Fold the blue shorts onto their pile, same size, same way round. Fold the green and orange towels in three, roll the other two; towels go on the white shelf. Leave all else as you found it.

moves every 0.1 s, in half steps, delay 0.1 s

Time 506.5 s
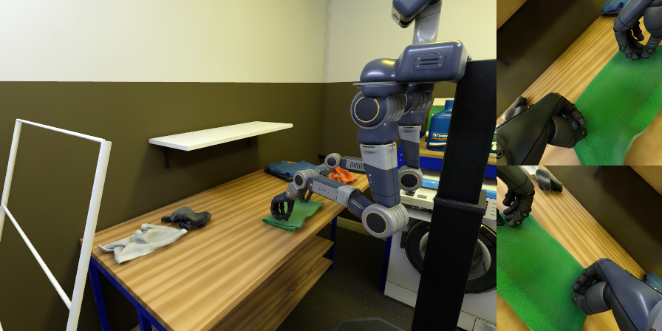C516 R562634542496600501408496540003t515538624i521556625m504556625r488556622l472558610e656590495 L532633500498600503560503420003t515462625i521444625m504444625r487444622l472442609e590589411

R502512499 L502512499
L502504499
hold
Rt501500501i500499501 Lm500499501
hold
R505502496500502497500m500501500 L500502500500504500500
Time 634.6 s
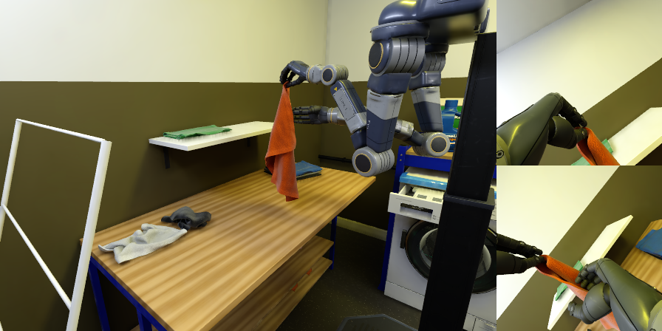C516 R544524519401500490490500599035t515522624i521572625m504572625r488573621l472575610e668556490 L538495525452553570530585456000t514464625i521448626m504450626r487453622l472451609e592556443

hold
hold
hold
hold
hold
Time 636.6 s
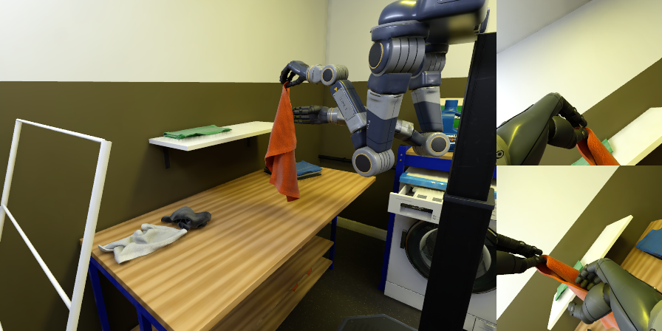C516 R544524519401500490490500599035t515522624i521572625m504572625r488573621l472575610e668556490 L538495525452553570530585456000t514464625i521448626m504450626r487453622l472451609e592556443

hold
hold
hold
R499500498500498500500
R494500502500496500500
R488498504500494500500
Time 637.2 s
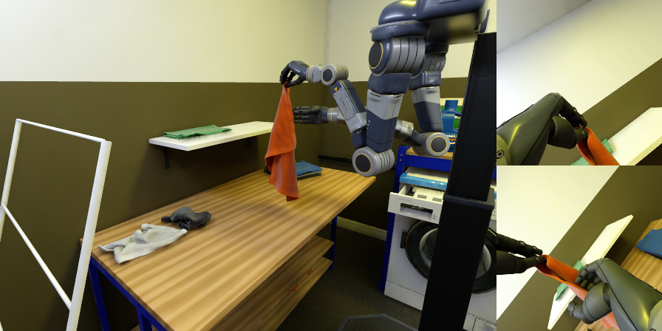C516 R543525519401500489489500599035t515522624i521572625m504572625r488573621l472575610e667557492 L538495525452553570530585456000t514464625i521448626m504450626r487453622l472451609e592556443

R486498501500494500500
R488500497500496500500
R488500491e489500488
R488502484500498500500e488498477
R487502482e487494465
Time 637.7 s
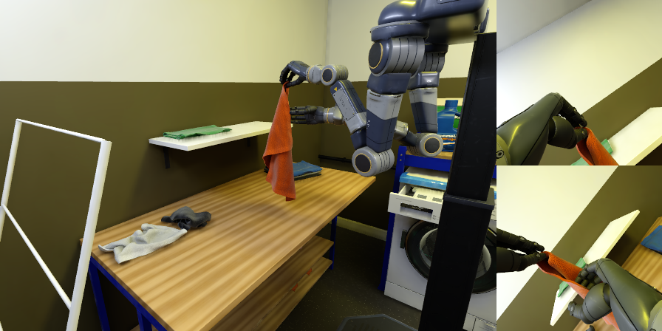C516 R539525518401500485485500599035t515522624i521572625m504572625r488573621l472575610e664557492 L538495525452553570530585456000t514464625i521448626m504450626r487453622l472451609e592556443

R486502485
R488502487
R490500487
R493500490
R498500494
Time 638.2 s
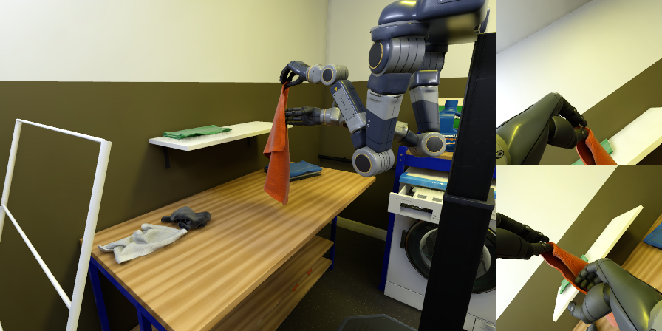C516 R535525514401500485485500599035t515522624i521572625m504572625r488573621l472575610e660555484 L538495525452553570530585456000t514464625i521448626m504450626r487453622l472451609e592556443

hold
hold
hold
hold
hold
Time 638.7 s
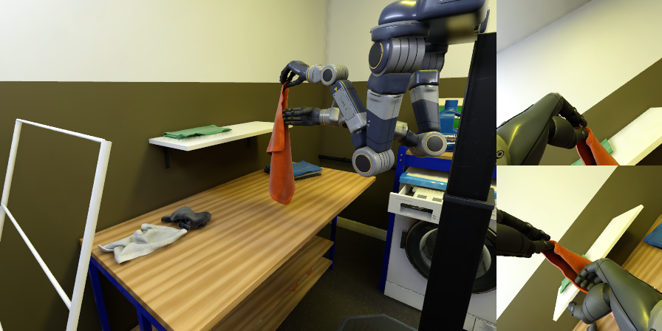C516 R535525514401500485485500599035t515522624i521572625m504572625r488573621l472575610e660555484 L538495525452553570530585456000t514464625i521448626m504450626r487453622l472451609e592556443

R503500500
hold
hold
hold
hold
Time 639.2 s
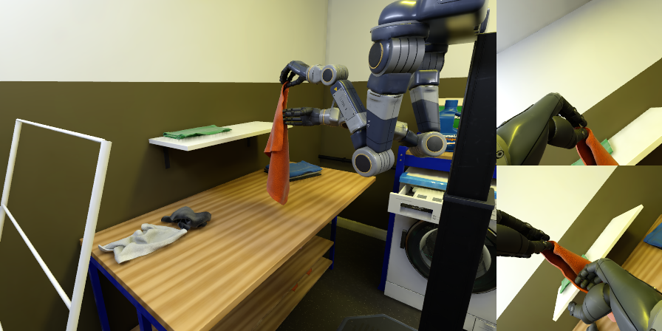C516 R535525514401500485485500599035t515522624i521572625m504572625r488573621l472575610e661555484 L538495525452553570530585456000t514464625i521448626m504450626r487453622l472451609e592556443

hold
hold
hold
hold
hold
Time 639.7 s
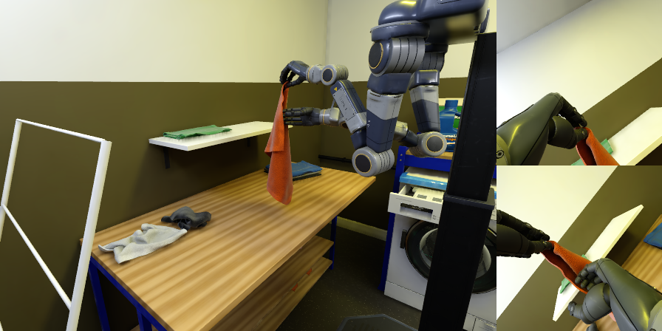C516 R535525514401500485485500599035t515522624i521572625m504572625r488573621l472575610e661555484 L538495525452553570530585456000t514464625i521448626m504450626r487453622l472451609e592556443

hold
hold
hold
hold
hold
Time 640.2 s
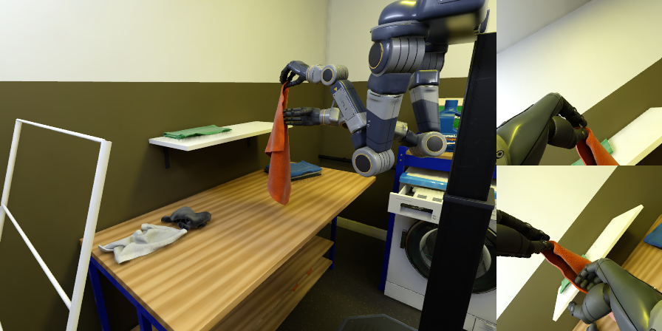C516 R535525514401500485485500599035t515522624i521572625m504572625r488573621l472575610e660555484 L538495525452553570530585456000t514464625i521448626m504450626r487453622l472451609e592556443

hold
hold
hold
hold
hold
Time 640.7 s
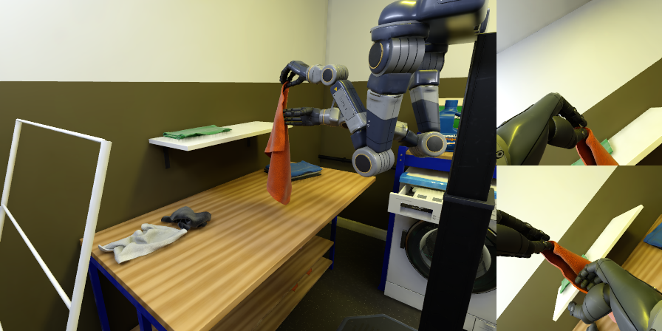C516 R535525514401500485485500599035t515522624i521572625m504572625r488573621l472575610e660555484 L538495525452553570530585456000t514464625i521448626m504450626r487453622l472451609e592556443

hold
hold
hold
hold
hold
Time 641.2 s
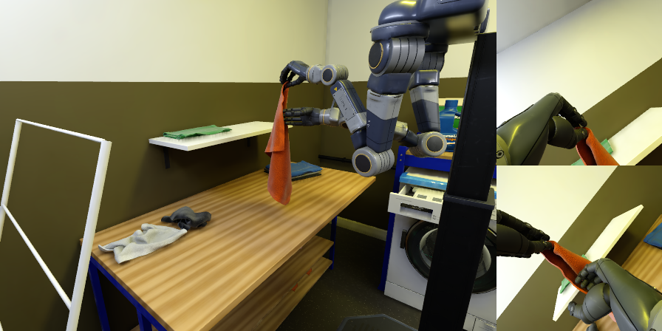C516 R535525514401500485485500599035t515522624i521572625m504572625r488573621l472575610e660555484 L538495525452553570530585456000t514464625i521448626m504450626r487453622l472451609e592556443

hold
hold
hold
hold
hold
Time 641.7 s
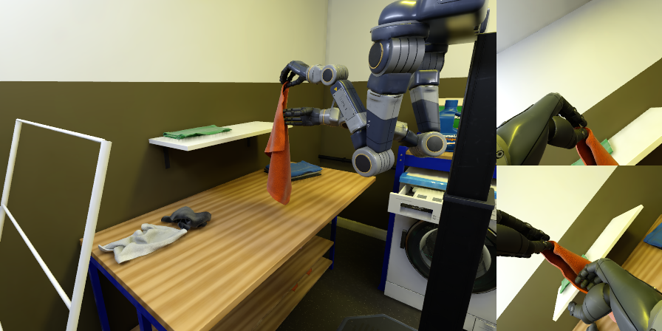C516 R535525514401500485485500599035t515522624i521572625m504572625r488573621l472575610e660555484 L538495525452553570530585456000t514464625i521448626m504450626r487453622l472451609e592556443

hold
hold
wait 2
R499500498502502499500 L503496498
R496500501500504497500 L504490499501500502500
R493500500501508494500 L503484500
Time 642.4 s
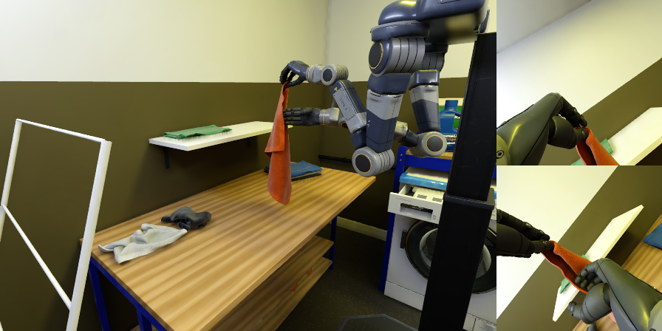C516 R534526514401501486486500599035t515522624i521572625m504572625r488573621l472575610e659554482 L538495525452553570530585456000t514464625i521448626m504450626r487453622l472451609e592556444

R490500500500510493500 L502482499503500500500
R490500500501510492500 L502478499504498502500
R493502500501510492500 L504476499
R497502500501508494500 L504474499502500503500
R503500500499504496500 L504470499505500504500
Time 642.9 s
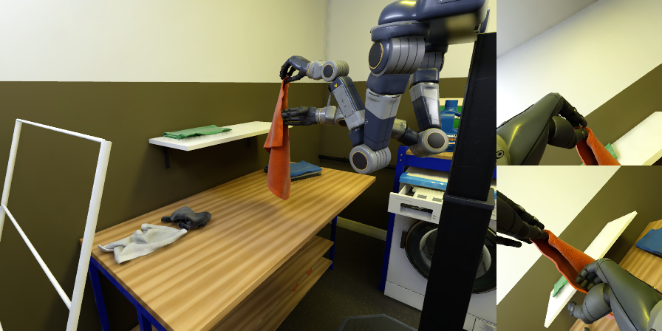C516 R531526515400508495495500600035t515522624i521572625m504572625r488573621l472575610e654551474 L538489525451550571529586459000t514464625i521448626m504450626r487453622l472451609e591555449

R503502500499502496500 L504468499
R503502500500502497500 L503466498504500502500
R503504500500502497500 L502464499505500504500
R504504499500502497500 L502464499
R506504501500502497500 L504464499502500503500
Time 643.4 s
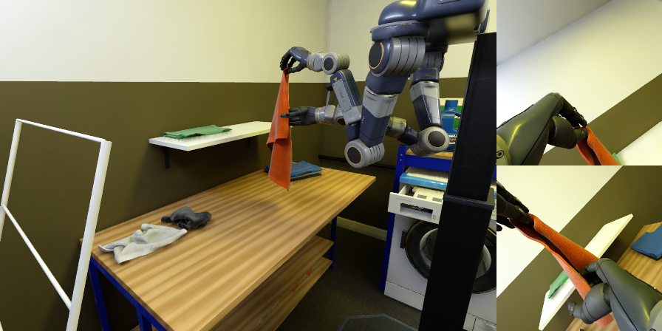C516 R531528516401512497497500600035t515522624i521572625m504572625r488573621l472575610e654550472 L538480525449546573527589462000t514464625i521448626m504450626r487453622l472451609e590551458

R506502501500502497500 L504466499504500502500
R506502501500502497500 L503472498504500502500
R506502501 L503478498
L503486498
hold
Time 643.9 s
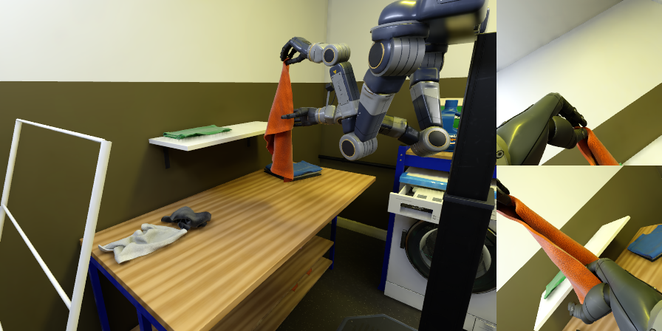C516 R532529516401514498498500600035t515522624i521572625m504572625r488573621l472575610e654550472 L538473525449544574525590464000t514464625i521448626m504450626r487453622l472451609e588548465

hold
hold
hold
hold
hold
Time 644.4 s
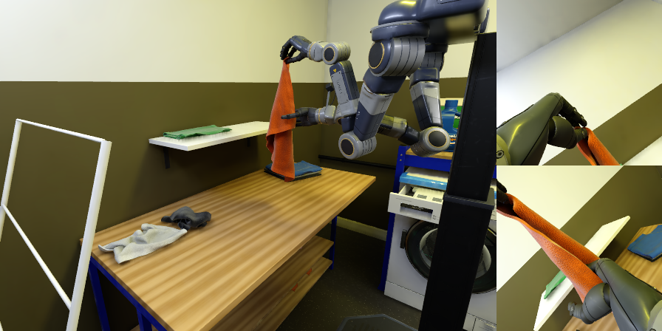C516 R532529516401514499498500600035t515522624i521572625m504572625r488573621l472575610e654550472 L538473525449544574525590464000t514464625i521448626m504450626r487453622l472451609e588548465

hold
hold
hold
hold
hold
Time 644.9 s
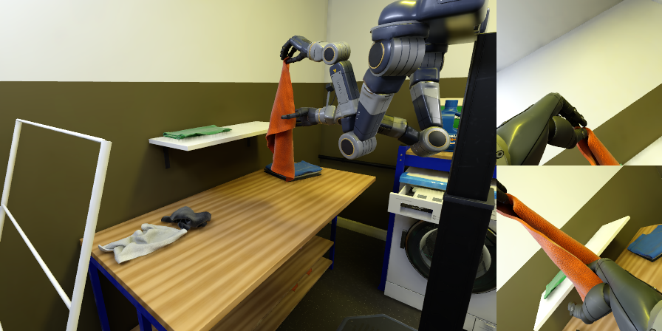C516 R532529516401514499498500600035t515522624i521572625m504572625r488573621l472575610e654550472 L538473525449544574525590464000t514464625i521448626m504450626r487453622l472451609e588548465

hold
hold
hold
hold
hold
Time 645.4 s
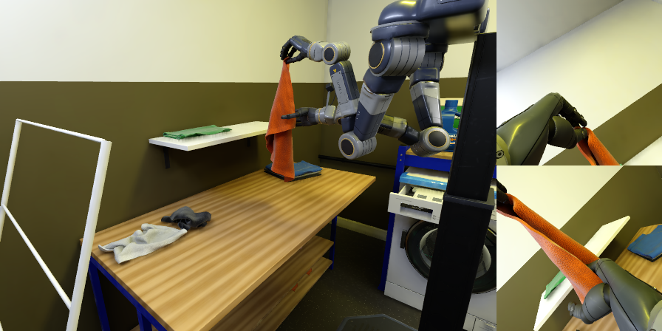C516 R532529516401514499498500600035t515522624i521572625m504572625r488573621l472575610e654550472 L538473525449544574525590464000t514464625i521448626m504450626r487453622l472451609e588548465

hold
hold
hold
hold
hold
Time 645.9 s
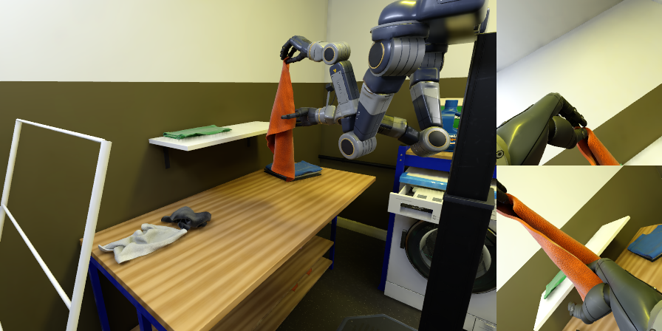C516 R532529516401514499498500600035t515522624i521572625m504572625r488573621l472575610e654550472 L538473525449544574525590464000t514464625i521448626m504450626r487453622l472451609e588548465

hold
hold
hold
hold
hold
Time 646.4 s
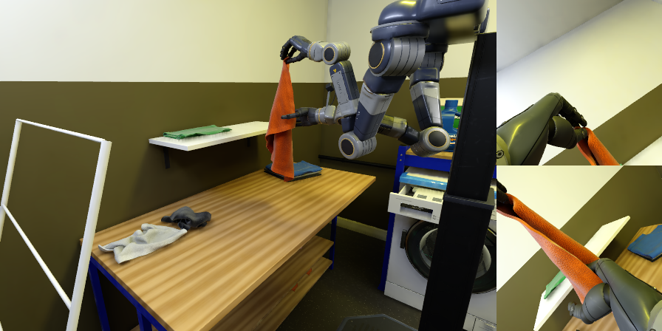C516 R532529516401514499498500600035t515522624i521572625m504572625r488573621l472575610e654550472 L538473525449544574525590464000t514464625i521448626m504450626r487453622l472451609e588548465

hold
hold
hold
hold
hold
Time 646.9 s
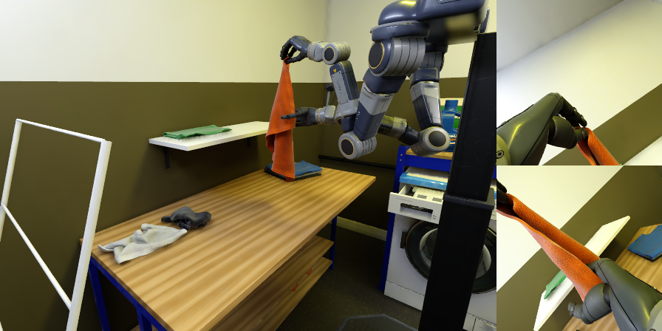C516 R532529516401514499498500600035t515522624i521572625m504572625r488573621l472575610e654550472 L538473525449544574525590464000t514464625i521448626m504450626r487453622l472451609e588548465

hold
hold
hold
hold
hold
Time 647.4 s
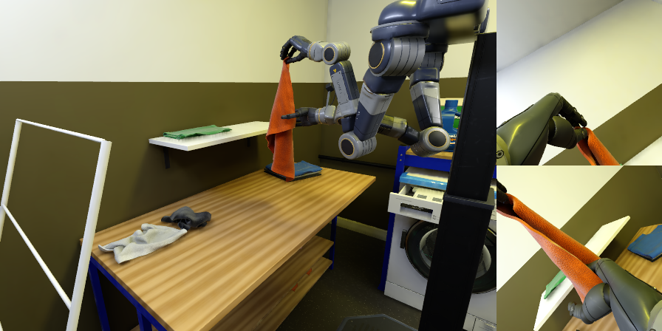C516 R532529516401514499498500600035t515522624i521572625m504572625r488573621l472575610e654550472 L538473525449544574525590464000t514464625i521448626m504450626r487453622l472451609e588548465

hold
hold
hold
hold
hold
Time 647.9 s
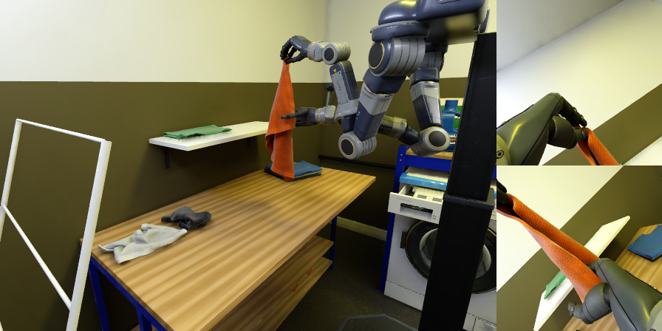C516 R532529516401514499498500600035t515522624i521572625m504572625r488573621l472575610e654550472 L538473525449544574525590464000t514464625i521448626m504450626r487453622l472451609e588548465

R507500500500496500500
R512500503500492497500 L503496500
R518502504500488497500 L503494500
R522502503500484497500 L504494499
R525500504502482496500 L504494499
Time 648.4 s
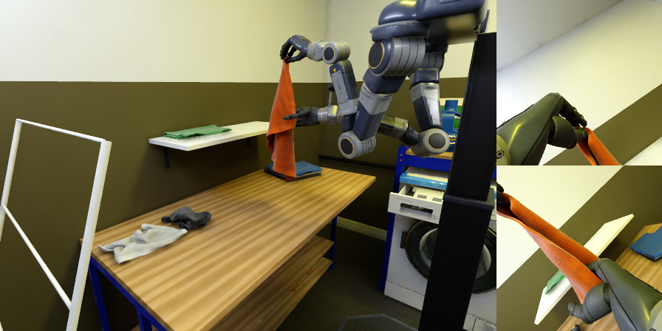C516 R535529517402516490490500599035t515522624i521572625m504572625r488573621l472575610e658553479 L538472525449544574525590464000t514464625i521448626m504450626r487453622l472451609e588547466

R526500505501480494500 L504492499
R524502505501482494500 L502492499
R522502503500482497500 L502494499
R517502500500486497500 L502494499
R513500500500490497500e510502587
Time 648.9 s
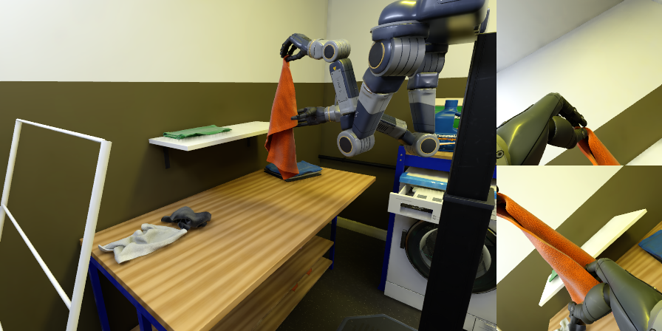C516 R541530517405520474473500596035t515522624i521572625m504572625r488573621l472575610e665558503 L538471526449544574525590464000t514464625i521448626m504450626r487453622l472451609e587546468

Re505498554
hold
hold
hold
R503498498
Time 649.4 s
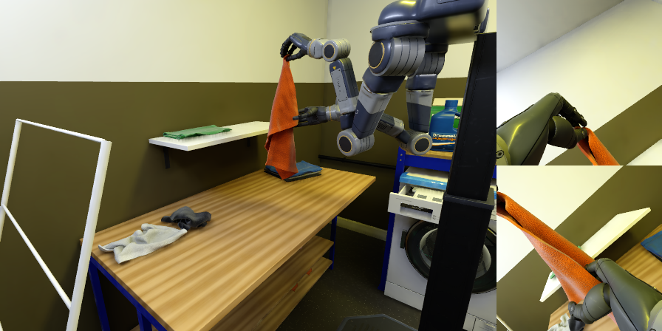C516 R542530517406520472471500596035t515522624i521572625m504572625r488573621l472575610e666558510 L538470525449544574525590464000t514464625i521448626m504450626r487453622l472451609e587546468

hold
hold
hold
hold
hold
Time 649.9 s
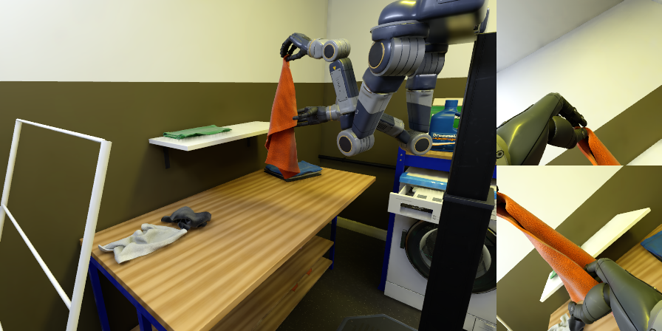C516 R542530518406520472472500596035t515522624i521572625m504572625r488573621l472575610e666558510 L538470526449544574525590464000t514464625i521448626m504450626r487453622l472451609e587546468

hold
R503500498
hold
hold
hold
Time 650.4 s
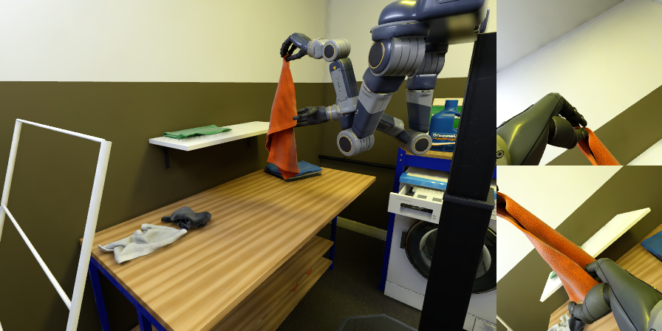C516 R542530517406520472472500596035t515522624i521572625m504572625r488573621l472575610e666558511 L538470525449544574525590464000t514464625i521448626m504450626r487453622l472451609e587546468

hold
hold
hold
hold
hold
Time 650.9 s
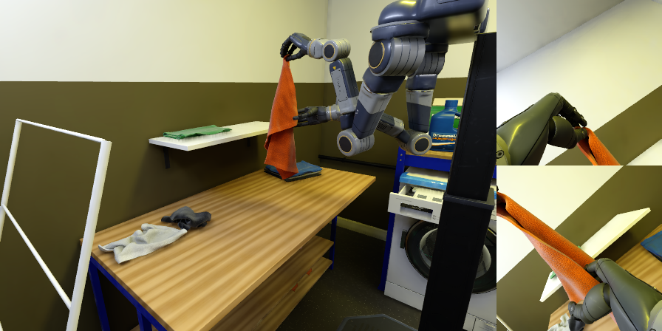C516 R542530517406520472472500596035t515522624i521572625m504572625r488573621l472575610e666558511 L538470525449544574525590464000t514464625i521448626m504450626r487453622l472451609e587546468

hold
hold
hold
hold
hold
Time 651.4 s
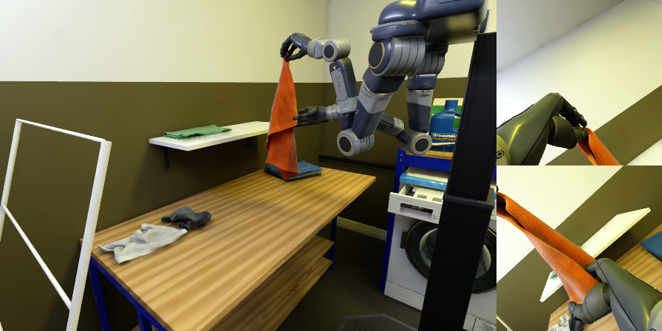C516 R542530517406520472472500596035t515522624i521572625m504572625r488573621l472575610e666558511 L538470525449544574525590464000t514464625i521448626m504450626r487453622l472451609e587546468

hold
hold
hold
hold
hold
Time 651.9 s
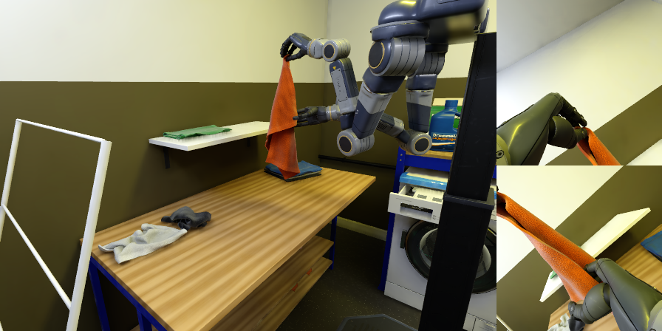C516 R542530517406520472472500596035t515522624i521572625m504572625r488573621l472575610e666558511 L538470525449544574525590464000t514464625i521448626m504450626r487453622l472451609e587546468

hold
hold
hold
hold
hold
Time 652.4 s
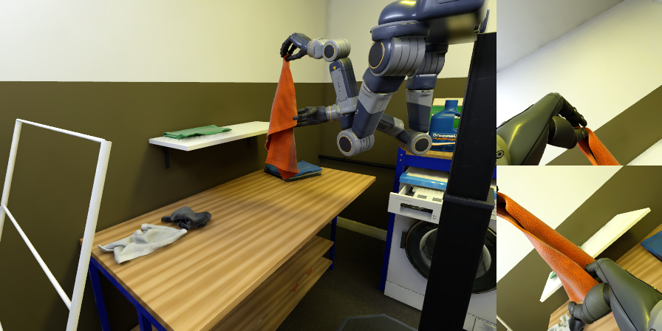C516 R542530517406520472472500596035t515522624i521572625m504572625r488573621l472575610e666558511 L538470525449544574525590464000t514464625i521448626m504450626r487453622l472451609e587546468

hold
hold
hold
hold
hold
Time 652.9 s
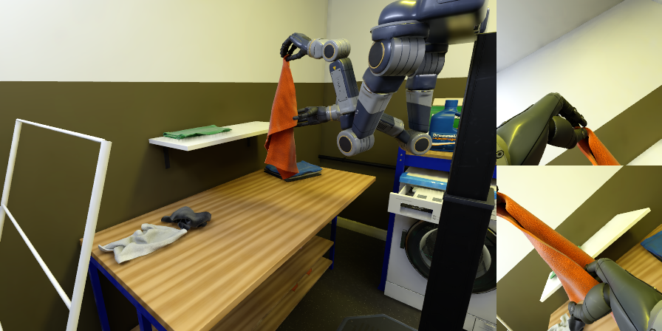C516 R542530517406520472472500596035t515522624i521572625m504572625r488573621l472575610e666558511 L538470525449544574525590464000t514464625i521448626m504450626r487453622l472451609e587546468

hold
hold
hold
hold
hold
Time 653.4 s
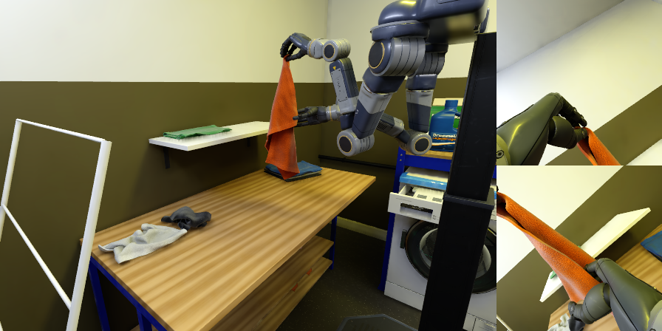C516 R542530517406520472472500596035t515522624i521572625m504572625r488573621l472575610e666558511 L538470525449544574525590464000t514464625i521448626m504450626r487453622l472451609e587546468

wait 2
Rt500503500i500498500m500497500r500497500l500497500
R503500498500498500500t500505500i500496500m500496500r500495500l500496500
R504500499m500496500l500495500
R506498501t500504500i500496500m500496500r500495500l501495500
R506498501t500503500i500496500m500496500r500495500l501494500 L503498498
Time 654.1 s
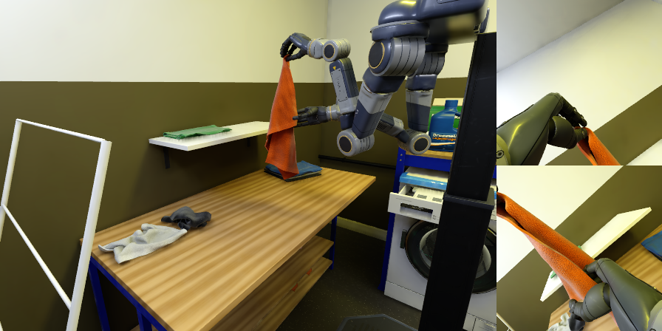C516 R542530518406520471471500596026t515527624i521568625m504567625r488567621l472569610e666557514 L538470525449544574525590464000t514464625i521448626m504450626r487453622l472451609e587546468

R504500499500498500500t500503500i500496500m500496500r500495500l500494500
R504500499t500503500i500496500m500496500r500495500l500494500
R506498501t500504500i500496500m500496500r500495500l500494500
R506498501500498500500t500504500i500496500m500496500r500495500l500494500
Rt500504500i500496500m500495500r500495500l500494500
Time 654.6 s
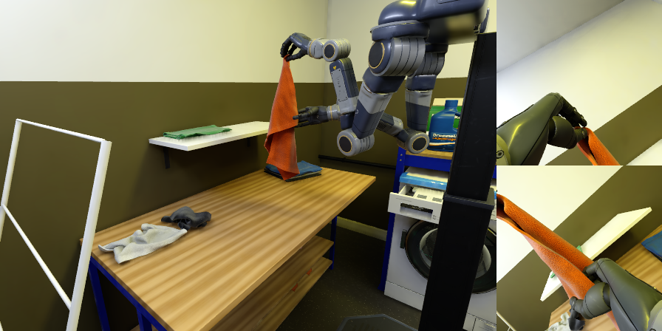C516 R543530518407521470469500595014t515532624i521561625m504560625r488559621l472559610e667557518 L538470525449544574525590464000t514464625i521448626m504450626r487453622l472451609e587546468

R504500499t500504500i500496500m500495500r500495500l500494500
R507500500500498500500t500504500i500496500m500495500r500495500l500494500
R506498501t500504500i500496500m500495500r500495500l500494499
R504498499t500504500i500496500m500495500r500495500l500495499
Rt500504500i500495500m500495500r500495500
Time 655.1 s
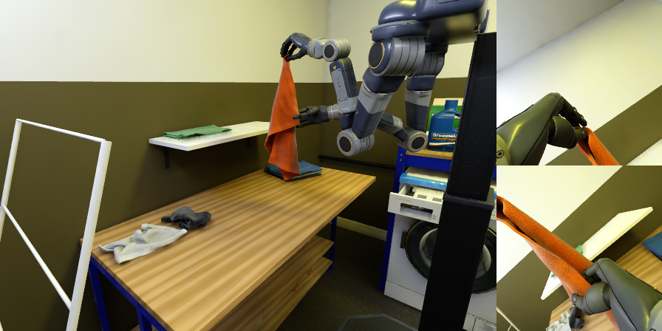C516 R544530519407520469468500595002t515537624i521556625m504553625r488551622l472550609e668556521 L538470525449544574525590464000t514464625i521448626m504450626r487453622l472451609e587546468

R504500499t500505500i500495500m500495500r500496500
Rt500506500i500494500m500495500
R502498499i500493498
Rt500510497i499494498m501496498
Rt501523492i498489496m501492496
